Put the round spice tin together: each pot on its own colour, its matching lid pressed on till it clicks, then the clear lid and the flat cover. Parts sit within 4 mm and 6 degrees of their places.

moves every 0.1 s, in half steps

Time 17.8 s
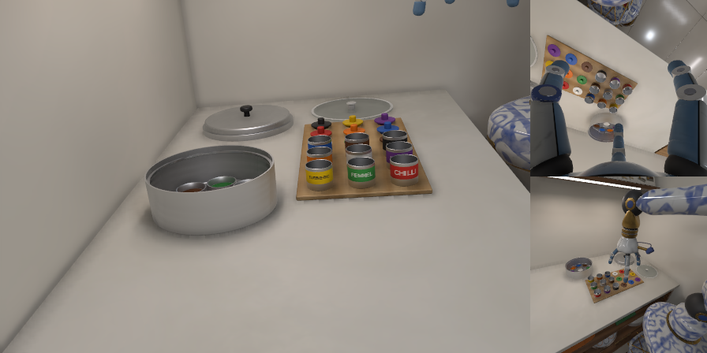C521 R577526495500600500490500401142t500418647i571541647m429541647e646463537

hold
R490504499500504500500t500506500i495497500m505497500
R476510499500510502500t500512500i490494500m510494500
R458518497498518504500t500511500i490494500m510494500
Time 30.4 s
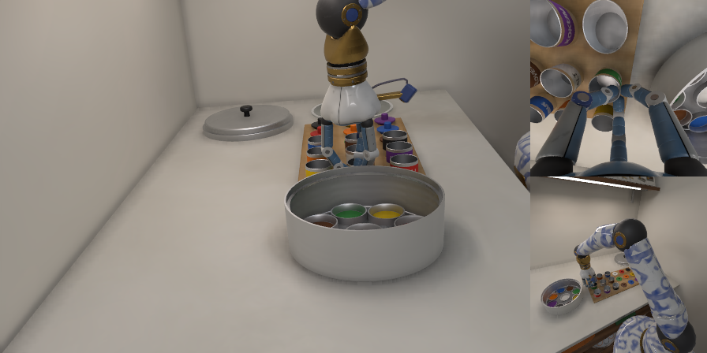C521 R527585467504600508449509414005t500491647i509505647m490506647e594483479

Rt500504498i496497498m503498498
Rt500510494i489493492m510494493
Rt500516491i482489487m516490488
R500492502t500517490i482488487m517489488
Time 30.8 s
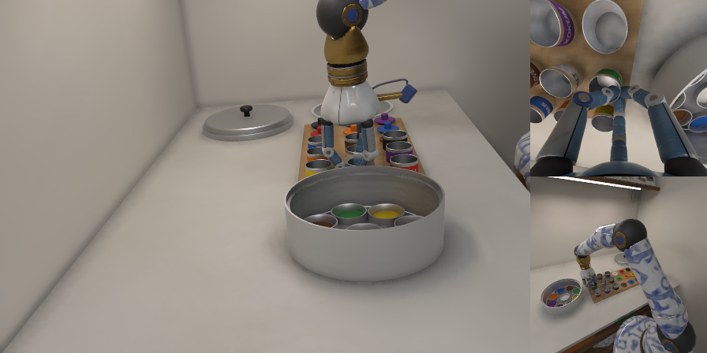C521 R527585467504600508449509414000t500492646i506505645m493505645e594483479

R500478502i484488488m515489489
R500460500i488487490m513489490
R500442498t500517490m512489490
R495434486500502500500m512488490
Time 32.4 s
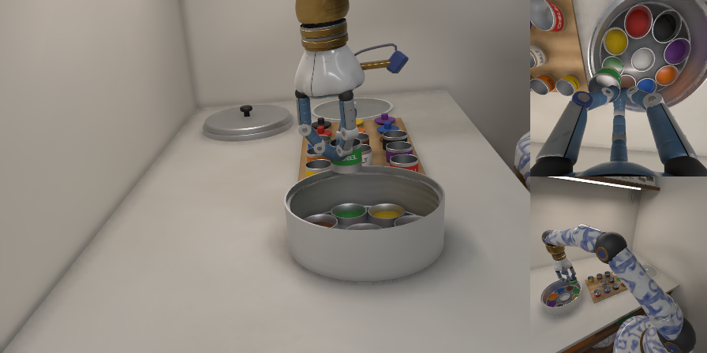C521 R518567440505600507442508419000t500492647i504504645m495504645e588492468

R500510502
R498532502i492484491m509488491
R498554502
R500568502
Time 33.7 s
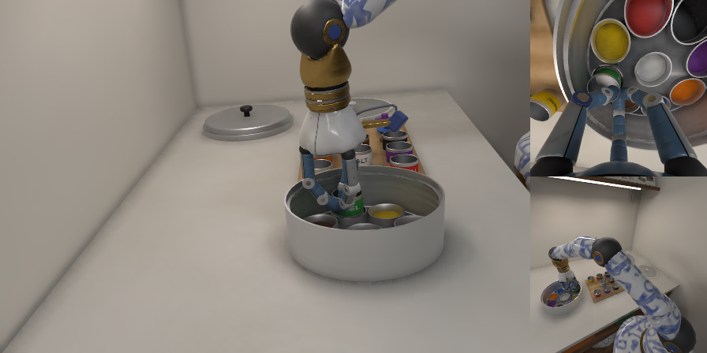C521 R517587440505600507442508419000t500491647i504504645m495504644e585497466

R500498502t500505497i498496498m502497498
Rt500499500i501500500m499500500
Rt500499500i502500500m499500500
Rt500499500i502501500m498501500
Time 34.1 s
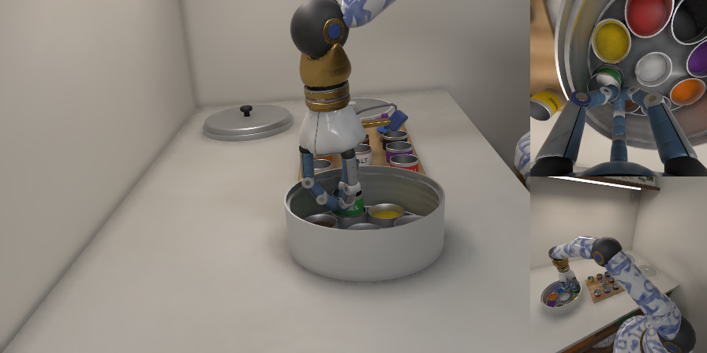C521 R517587440505600507442508419001t500489647i505505645m494505645e585497467

R500498500t500498500i502501500m498501500
R500492500t500494499i506502500m495503500
R500484500t500490499i510504501m491505501
R500464500t500493499i509504501
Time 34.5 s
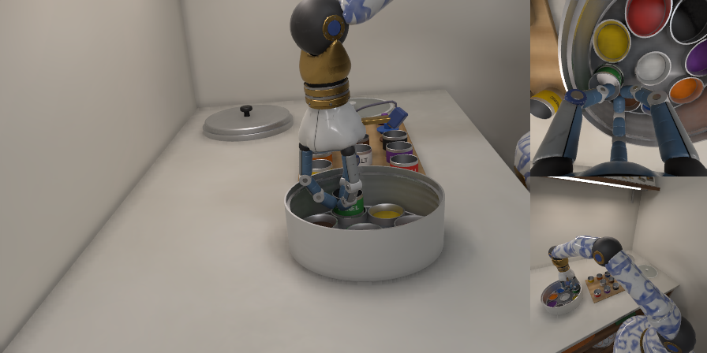C521 R517586440505600507442508419009t500485647i509506645m491507645e585496467

R502446504t500496500i507503501m494503501
R508438531500498500500
R516446561m498500501
R521464585500496500500
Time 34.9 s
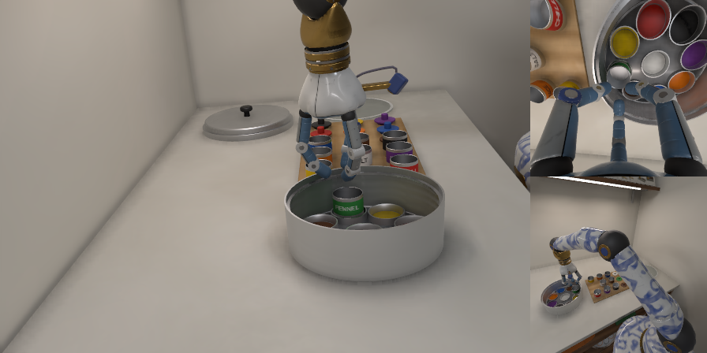C521 R519574446504600507443508418024t500479646i517510646m483510646e589490471

R524486600500494500500
R526502604500494498500
R526510604502494498500
R524518598502494498500e522476531
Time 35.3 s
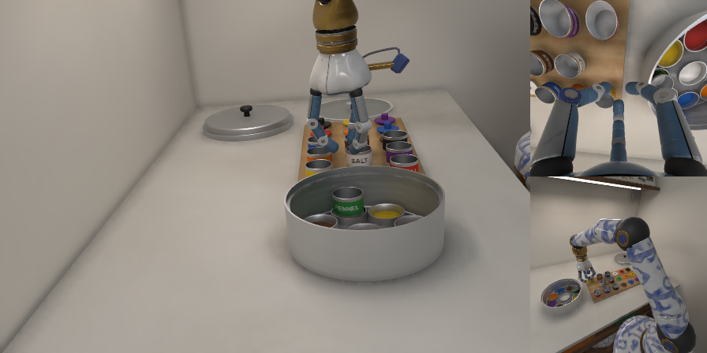C521 R525573468504600507446508416025t500479646i518510646m482510647e596481481

R523522590502494500500
R518518571
R513512551500498500500
R506508526
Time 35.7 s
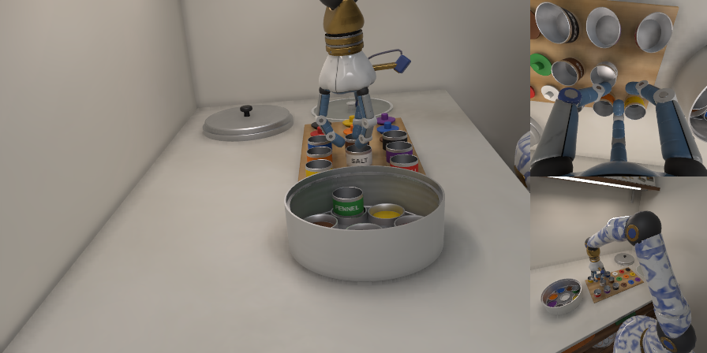C521 R529577483504600507449508414025t500479646i518510646m482510647e599478486

hold
hold
hold
R502516500502500498500t500505500i496498500m505497500
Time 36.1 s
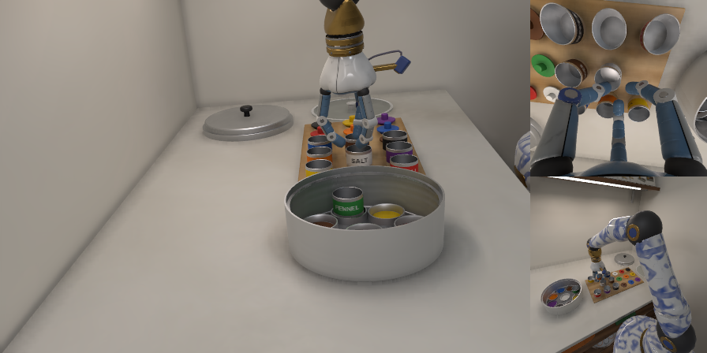C521 R529577484504600507449508414025t500479646i518510646m482510647e599478487

R504532502
R502536500t500505500i496498500m505497500
R500530500t500505500i496498500m505497499
R500518500t500505500i496498500m505497500
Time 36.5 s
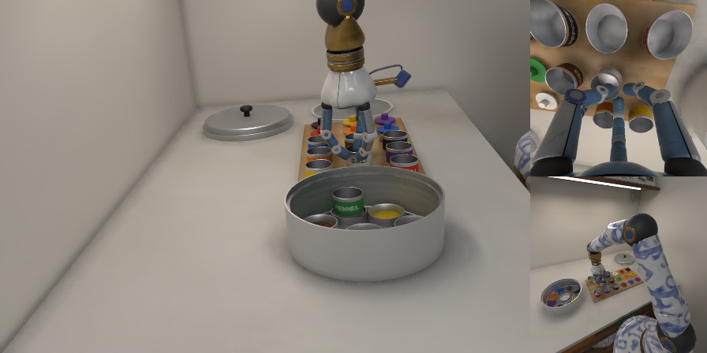C521 R529584484505600508449509414013t500485647i513508646m488507647e596480486

Rt500505500i496498500m505497500
Rt500505500i496497500m504497500
Rt500505500i496497500m505497500
Rt500499500i496497500m501500499
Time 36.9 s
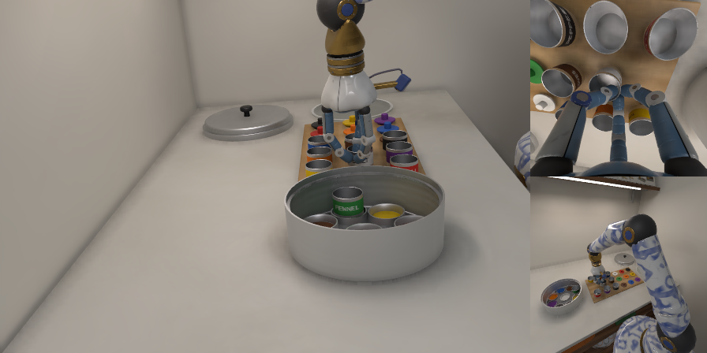C521 R529585484505600508449509414004t500490647i509505647m492505648e596480486

Rt500504498i496498498m506497497
Rt500510494i489494492m512492491
R500498500t500517491i483490488m518488487
R500484500t500517490i483489487m519487486
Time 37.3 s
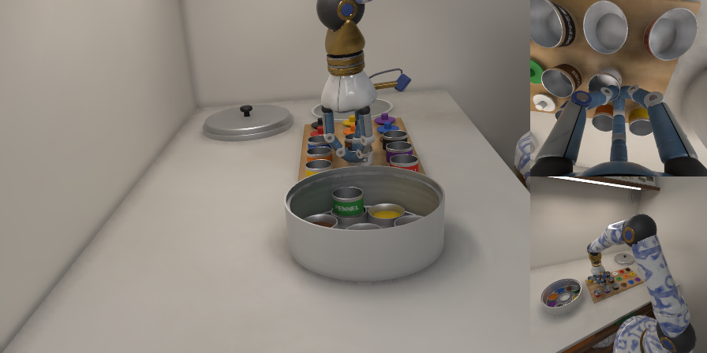C521 R529585484505600508449509414000t500491647i507504646m494504646e596480486

R500468498t500517490i488490490m515487488
R499446488i487490489m516489487
R498432474t500516491m516488487
R493438443500502500500
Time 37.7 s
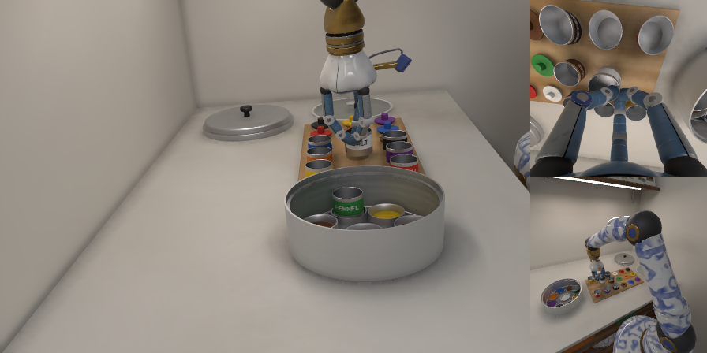C521 R529574482504600508449509414000t500491646i503504644m497504645e599477486

R489454415500504500500m516488487
R486472399500504498500
R486482395500504500500
R488492395500504500500
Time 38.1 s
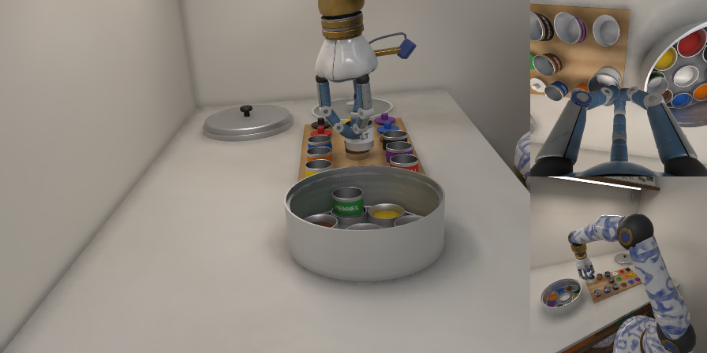C521 R526567462505600508447509416000t500491646i503504644m497504645e598480479

R488496393500504500500
R486500393500504500500
R486500393498504500500
R488500399498504500500
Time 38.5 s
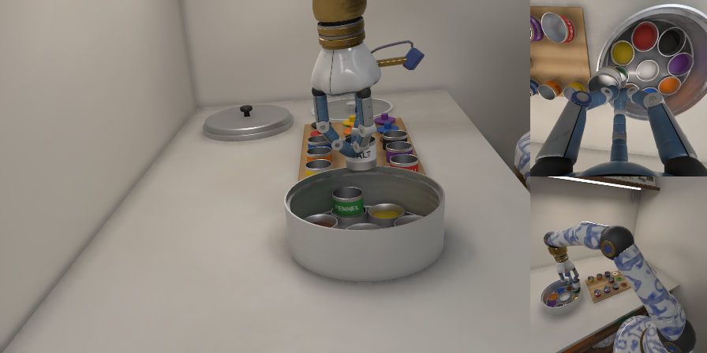C521 R523567439506600508444510418000t500491646i503504644m497504645e592488468

R489500409
R492502427500504502500
R493502449
R498500474
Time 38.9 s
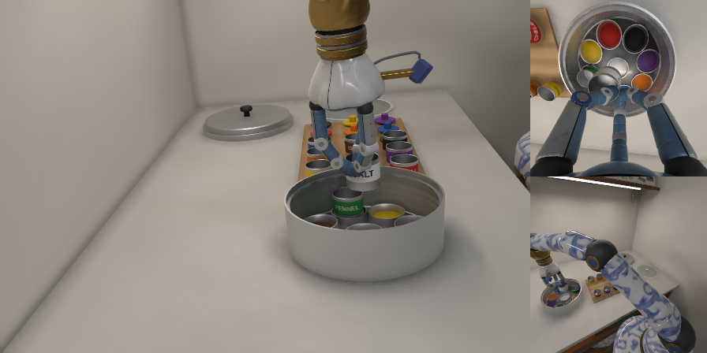C521 R521567423505600508442510419000t500491646i503504644m497504645e588498460

hold
R500498500
hold
hold
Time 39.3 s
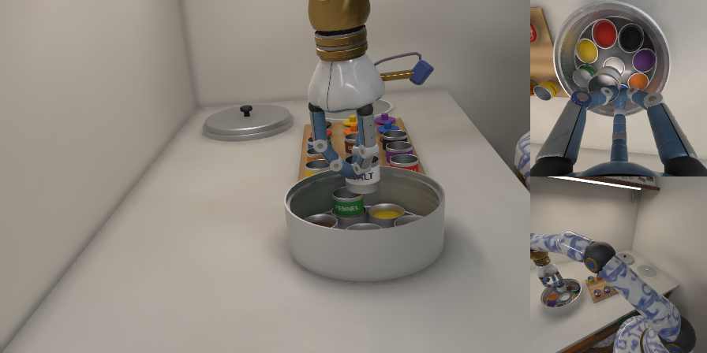C521 R521567422505600508442509419000t500491646i503504644m497504645e587498459

R498520500
R496544500
R498564500
R500570500
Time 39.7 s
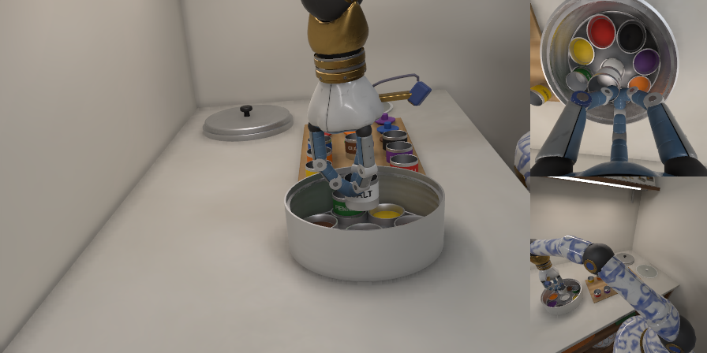C521 R520575422505600508442509419000t500491646i503504644m497504645e586500458

R502560500
R500546500
R500530500
R500520500
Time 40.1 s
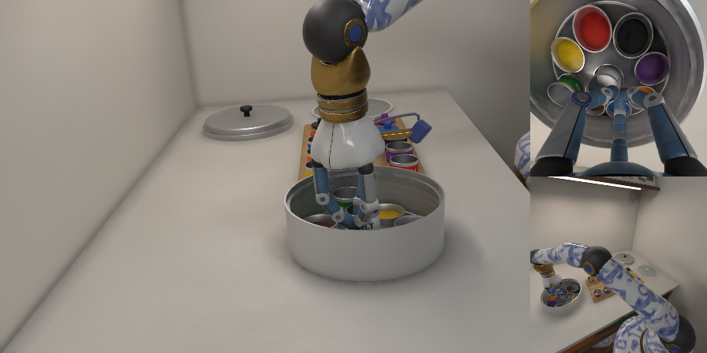C521 R520586422505600508442510419000t500491646i503504644m497504645e585503458

R500510500
hold
hold
Rt500508496i493495495m508494494
R500500502t500501500i499500500m501500500
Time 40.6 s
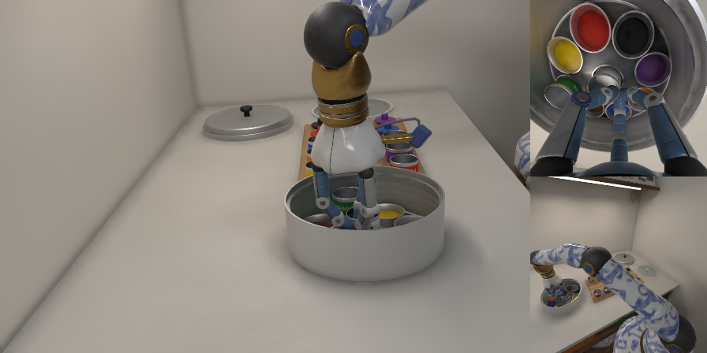C521 R520586422505600508442509419000t500491647i504504644m497504645e585503458

Rt500499500i501500500m499500500
Rt500498500i501500500m499500500
Rt500498499i502500499m498500499
R500498500t500498500i503501500m497501500
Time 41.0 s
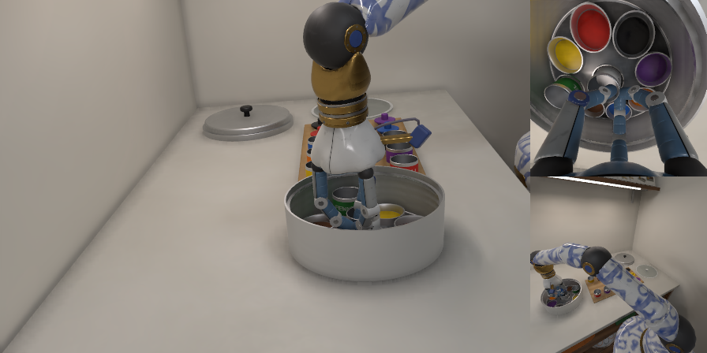C521 R520587422505600508442509419003t500488647i506505644m494506646e585503458

R500492500t500492500i508504501m491504500
R500484500t500492500i509504502m490505501
R500462500i508504502m491504501
R500444506i505502502
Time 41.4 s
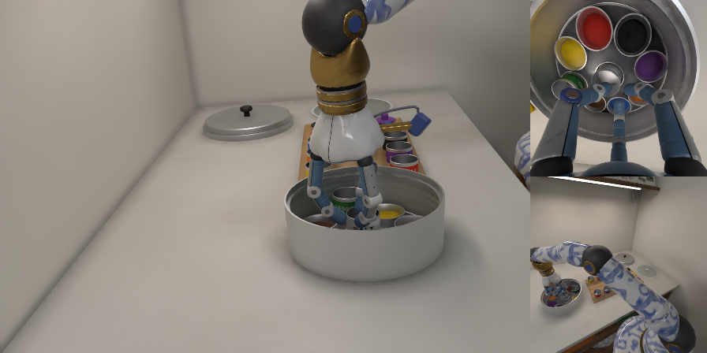C521 R520583422505600508442509419020t500480647i514509646m485510646e585502458

R494440536500494500500i503501501
R486448567500486500500m498500500
R480466593500480498500
R480486605500478498500i501500500
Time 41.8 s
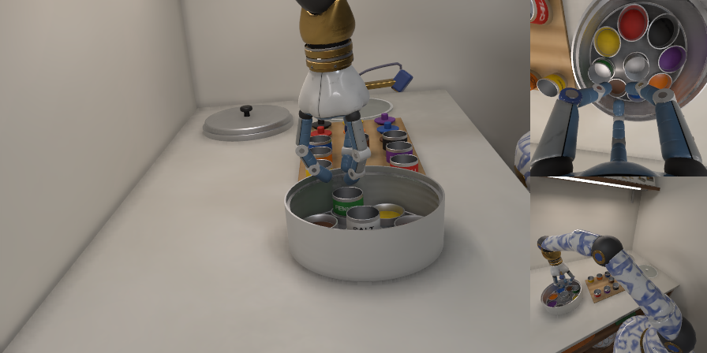C521 R517572437504600508451509413024t500480647i517510647m482510646e587495465

R479498611500476500500e505472550
R479500609500476500500e503476548
R480508603500476500500e497486546
R480518595500480500500e493494542
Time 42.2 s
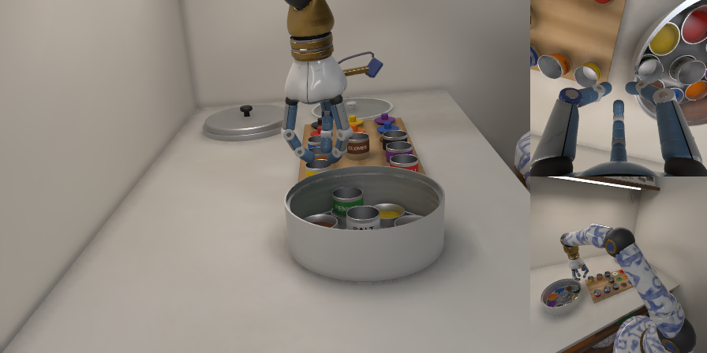C521 R513573460503600508467508406025t500480647i517510647m482510646e587490476

R486524571500484500500
R491524548500490500500
R495516524
R500506508500498500500
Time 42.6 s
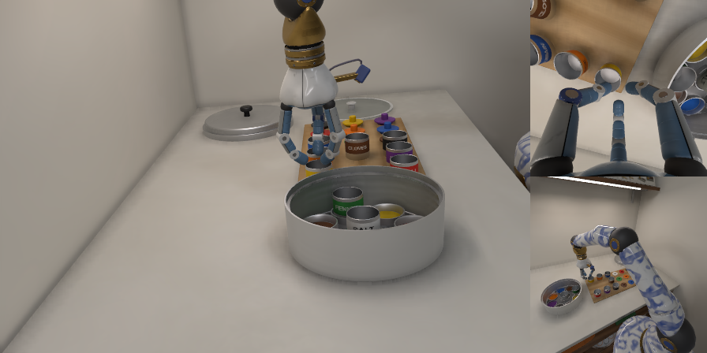C521 R512577469503600508473508404025t500480647i518510647m482510646e586490481

hold
hold
R498516500t500503500i497499500m502499500
R498530500502502502500t500505500i496497500m504498500
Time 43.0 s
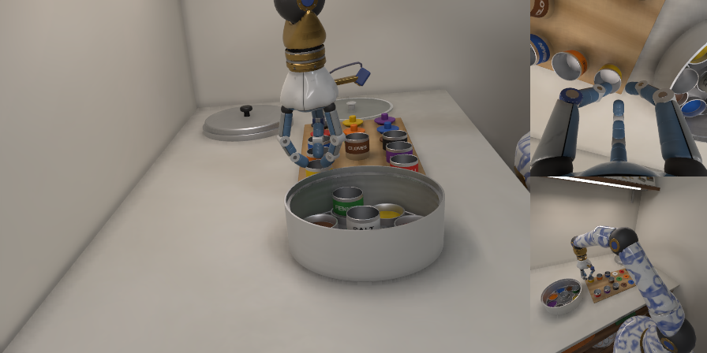C521 R512580469503600508473508404023t500481647i516510647m483510646e585491481

R500536502t500505500i496497500
R500530500t500505500i495497500m504498500
R500518500t500505500i495498500m504498500
R500506500t500505500i495498500m504497500
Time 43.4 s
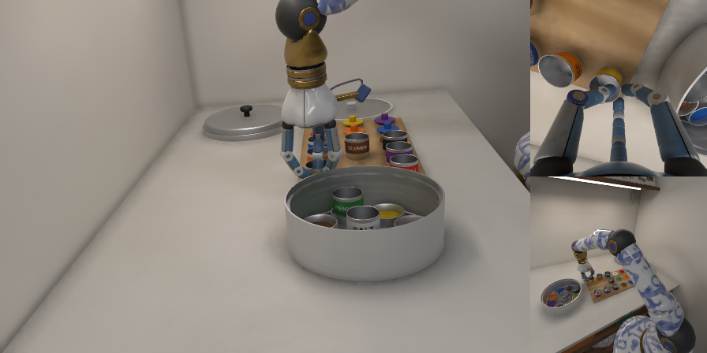C521 R511585469502600509473509404010t500488647i511506647m487507647e584492481

Rt500505500i495497500m504497500
Rt500505500i495497500m504497500
Rt500501500i499499500m505497500
Rt500504498i494496496m505497497
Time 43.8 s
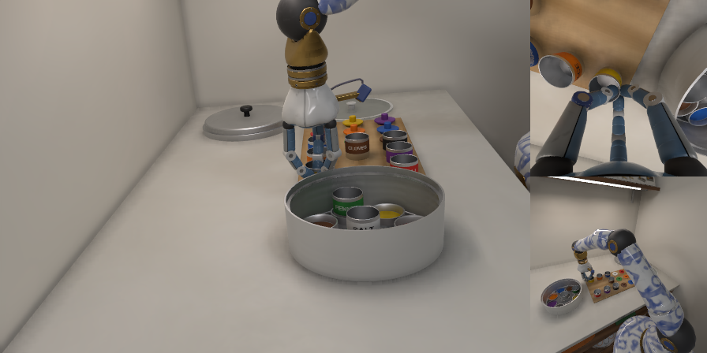C521 R512585469502600509473509404005t500490647i508505648m490505648e584492481

Rt500510494i487492491m512493492
R500498500t500516490i481488486m518490486
R500484498t500517490m516489488
R502468496t500514492i486489489m512491491
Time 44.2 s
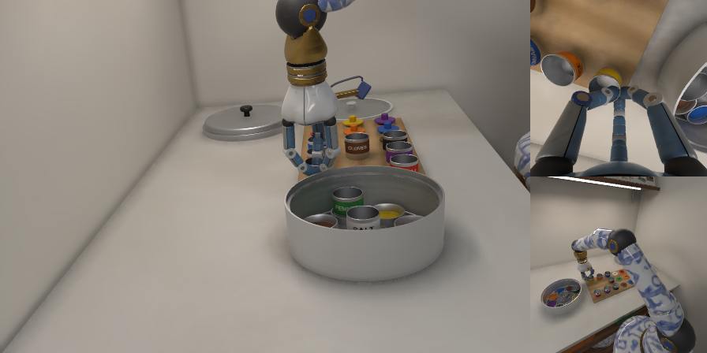C521 R511583469502600508473509404000t500492646i506505646m494505645e584492481

R509446489500504500500t500511494i489491492m508492494
R515432477500506500500
R529432456500510500500
R542444436500512498500t500513493i487489491m510491493
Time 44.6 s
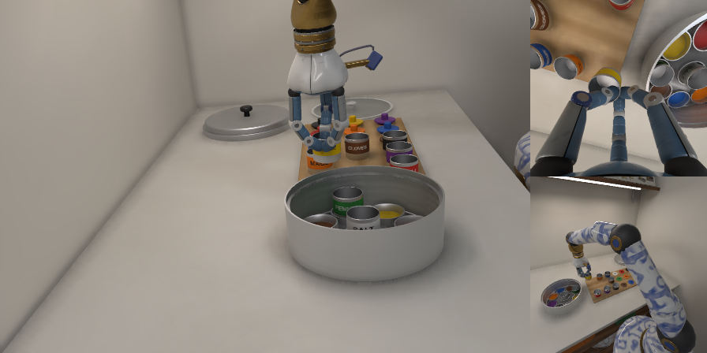C521 R516570462502600508467508406000t500492646i506505646m494505645e589487479

R551466421500512498500t500511494i489490492m508492494
R555488415500512498500t500513493i488489491m510490493
R555498415500512500500t500514492i487488490m511490492
R549500423500510500500
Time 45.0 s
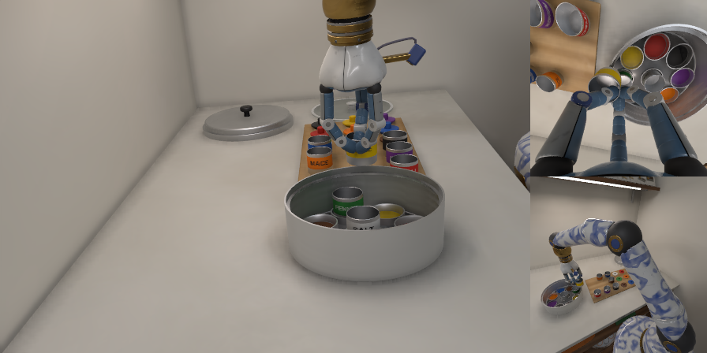C521 R527567444502600508459508409000t500492646i506504646m494505645e596483473

R540500440500506498500m510490492
R529500458500504498500t500512493i490490492m507491494
R515498477
hold
